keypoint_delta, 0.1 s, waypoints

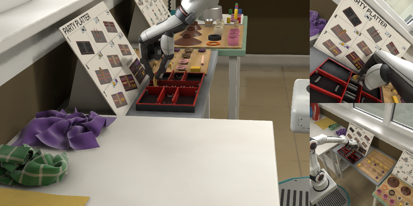R -16 471 1501, -6 100 2, -97 -7 25, 0, tips 21 57 176, 23 77 177, 9 64 89, -14 61 79, -31 59 72. Base. Camera 1266, -1 35 94, 100 4 0

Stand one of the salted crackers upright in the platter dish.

R501504500498500500498500500t501509497i502492497m500500500r500500500l501500500 B500499500
